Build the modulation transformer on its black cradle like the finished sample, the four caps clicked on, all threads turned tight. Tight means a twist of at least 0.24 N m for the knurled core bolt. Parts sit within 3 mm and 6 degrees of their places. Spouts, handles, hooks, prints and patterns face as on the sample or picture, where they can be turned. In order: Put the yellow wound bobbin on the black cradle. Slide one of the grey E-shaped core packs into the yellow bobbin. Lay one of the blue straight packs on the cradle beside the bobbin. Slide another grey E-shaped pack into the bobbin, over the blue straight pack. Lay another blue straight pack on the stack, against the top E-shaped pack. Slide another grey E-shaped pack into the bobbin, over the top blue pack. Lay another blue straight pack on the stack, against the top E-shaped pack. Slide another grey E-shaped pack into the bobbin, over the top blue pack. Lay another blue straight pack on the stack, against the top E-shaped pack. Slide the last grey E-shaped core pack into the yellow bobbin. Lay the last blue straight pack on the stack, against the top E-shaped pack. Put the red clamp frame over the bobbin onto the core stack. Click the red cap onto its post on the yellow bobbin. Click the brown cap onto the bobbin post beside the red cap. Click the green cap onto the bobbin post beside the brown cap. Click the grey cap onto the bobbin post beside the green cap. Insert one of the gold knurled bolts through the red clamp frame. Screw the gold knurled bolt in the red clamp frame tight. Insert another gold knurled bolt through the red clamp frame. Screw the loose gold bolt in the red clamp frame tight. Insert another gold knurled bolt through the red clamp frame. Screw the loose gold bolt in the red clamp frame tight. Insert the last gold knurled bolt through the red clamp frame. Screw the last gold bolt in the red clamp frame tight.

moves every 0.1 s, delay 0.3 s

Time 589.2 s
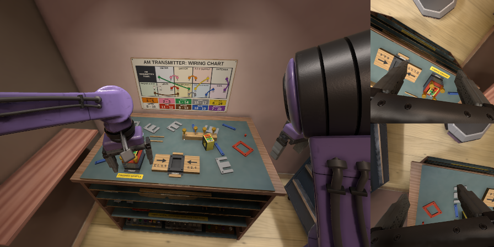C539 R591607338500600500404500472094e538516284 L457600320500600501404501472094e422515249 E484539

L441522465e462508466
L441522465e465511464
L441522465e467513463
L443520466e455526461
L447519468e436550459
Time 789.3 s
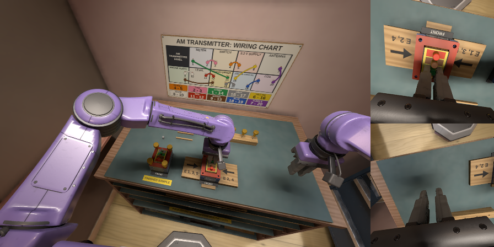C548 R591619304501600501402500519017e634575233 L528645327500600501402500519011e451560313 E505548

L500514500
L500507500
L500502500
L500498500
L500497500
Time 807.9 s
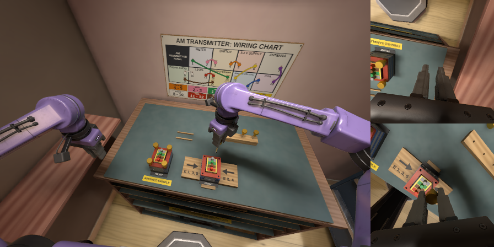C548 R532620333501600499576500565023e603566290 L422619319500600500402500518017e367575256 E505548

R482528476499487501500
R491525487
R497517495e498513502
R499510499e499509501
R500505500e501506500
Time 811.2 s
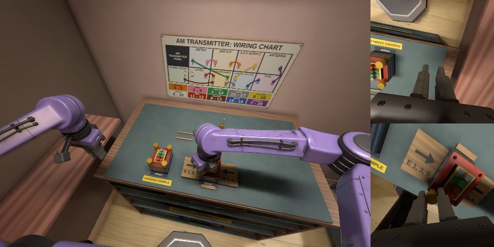C548 R517642315499600500585501552023e598576294 L422620319500600500402500518017e367575256 E505548

R500501500500577500500
R500501500500577500500e494480500
R500501500500578500500
R500501500500578500500e494478499
R500501500500577500500
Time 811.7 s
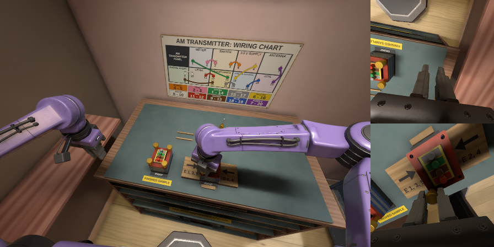C548 R518643315499600500587501451023e597567294 L422620319500600500402500518017e367575256 E505548

R500501500500577500500e490478499
R500501500500577500500
R500501500500577500500e488477498
R500501500500577500500e487475497
R500501500500577500500e485476497
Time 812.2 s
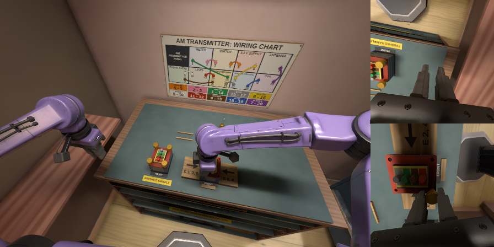C548 R518642315500600501489501401023e593557294 L422619319500600500402500518017e367575256 E505548

R500501500500578500500e483474496
R500501500500577500500e481474495
R500501500500577500500e480473494
R500501500500577500500e478473493
R500501500500574500500e477475493
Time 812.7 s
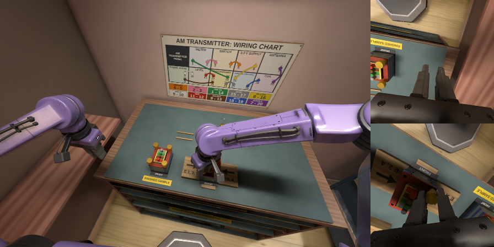C548 R518642315500600500408500461023e588548293 L422619319500600500402500518017e367575256 E505548

R500500500500554500500
R500500500500531500500
hold
hold
hold
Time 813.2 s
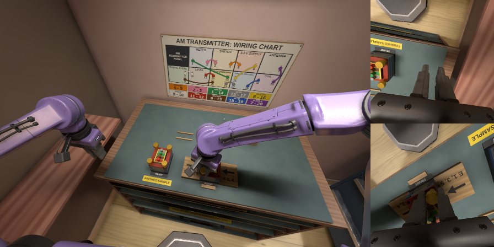C548 R518642315500600500418500557023e580537290 L422619319500600500402500518017e367575256 E505548

hold
R500500500500500500510
R500500500500500500507
hold
hold
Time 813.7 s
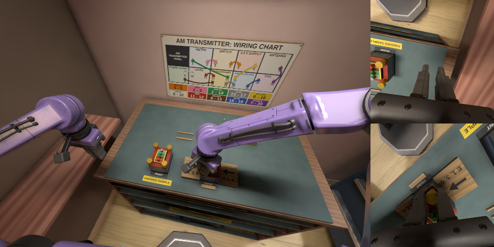C548 R518642314500600500424500565023e579536289 L422619319500600500402500518017e367575256 E505548

R500500500500487500500
R500500500500465500500e511514505
R500500500500444500500
R500500500500432500500e522527508
R501500500500427500500
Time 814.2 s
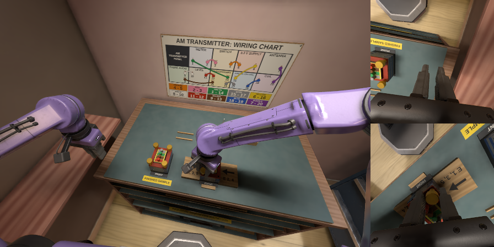C548 R518643314500600500421501561030e579536290 L422619319500600500402500518017e367575256 E505548

R500500500500426500500e520529507
R500500500500425500500
R500500500500425500500e517528505
R500500500500425500500
R500500500500425500500e514527503
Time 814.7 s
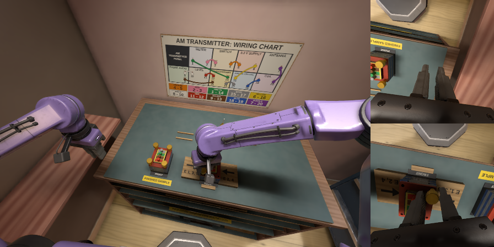C548 R517642314500600500404500473030e586545292 L422619319500600500402500518017e367575256 E505548

R500500500500425500500
R500500500500425500500e511526502
R500500500500425500500
R500500500500425500500e510525501
R500500500500425500500
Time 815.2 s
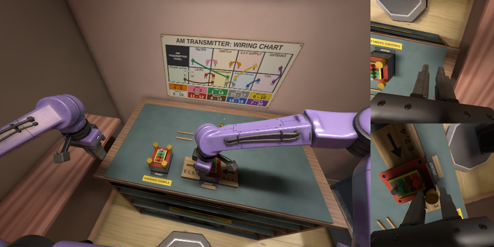C548 R517642314500600500464500407030e592556294 L422619319500600500402500518017e367575256 E505548

R501500500500425500500e508523500
R500500500500425500500
R500500500500425500500e505522500
R500500500500425500500
R500500500500425500500e506524499
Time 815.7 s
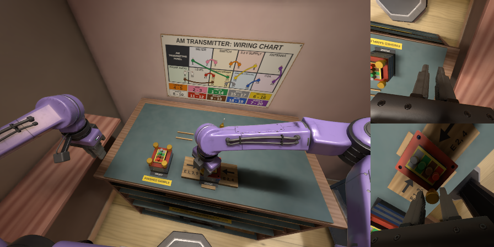C548 R517642314500600500569500428030e596565294 L422619319500600500402500518017e367575256 E505548

R501500500500425500500
R500500500500425500500e503521499
R500501500500425500500
R500500500500424500500e503521498
R500500500500437500470
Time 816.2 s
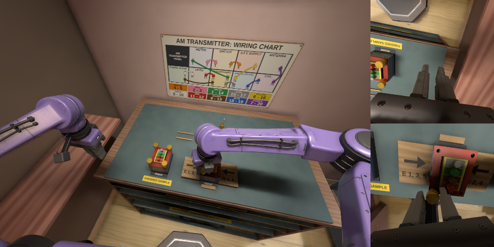C548 R518643314500600500597500522030e598574294 L422620319500600500402500518017e367575256 E505548

R500500500500459500500
hold
hold
R500500500500512500500
R500500500500537500500e499492501
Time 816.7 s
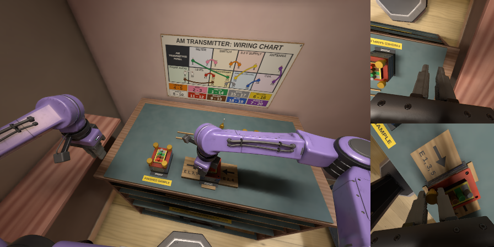C548 R517642314500600500547500588023e598580294 L422619319500600500402500518017e367575256 E505548

R500500500500560500500
R500500499500574500500e499483501
R500500499500580500500
R500500499500581500500e497480501
R500500499500582500500
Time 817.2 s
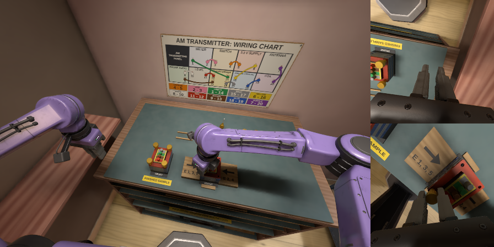C548 R517642315500600500576500565023e598578294 L422619319500600500402500518017e367575256 E505548

R500500499500581500500e495480501
R500500499500582500500
R500500499500582500500e494478500
R499500499500582500500
R499500499500581500500e491478500
